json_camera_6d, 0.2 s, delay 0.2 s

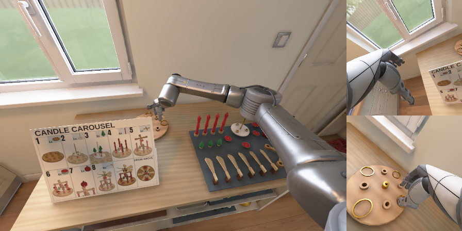R -86 3 770, -7 74 67, -35 -65 68, 36, tips 14 24 134, 25 77 136, 7 77 135, -11 44 71. L -538 -33 281, 1 75 66, 41 60 -68, 104, tips 9 10 133, 25 -112 135, 6 -113 135, -11 -113 131. Base. Camera 1388, 0 -75 -66
{"right": {"position": [-0.086, 0.003, 0.770], "rotation": [-0.935, 0.190, -0.301, -0.349, -0.649, 0.676], "gripper": 0.036, "thumb": [0.014, 0.024, 0.134], "index": [0.025, 0.077, 0.136], "middle": [0.007, 0.077, 0.135], "ring": [-0.011, 0.044, 0.071]}, "left": {"position": [-0.538, -0.033, 0.281], "rotation": [0.911, -0.277, 0.306, 0.413, 0.600, -0.685], "gripper": 0.104, "thumb": [0.009, 0.010, 0.133], "index": [0.025, -0.112, 0.135], "middle": [0.006, -0.113, 0.135], "ring": [-0.011, -0.113, 0.131]}, "base": [0.000, 0.000, 0.000]}

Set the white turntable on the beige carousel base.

{"right": {"position": [0.008, -0.028, 0.742], "rotation": [-0.942, 0.076, -0.325, -0.292, -0.660, 0.692], "gripper": 0.036, "thumb": [0.015, 0.025, 0.133], "index": [0.025, 0.077, 0.136], "middle": [0.007, 0.077, 0.135], "ring": [-0.011, 0.044, 0.071]}, "left": {"position": [-0.538, -0.033, 0.280], "rotation": [0.911, -0.276, 0.307, 0.413, 0.601, -0.685], "gripper": 0.104, "thumb": [0.009, 0.010, 0.133], "index": [0.025, -0.112, 0.135], "middle": [0.006, -0.113, 0.135], "ring": [-0.011, -0.113, 0.131]}, "base": [0.000, 0.000, 0.000]}
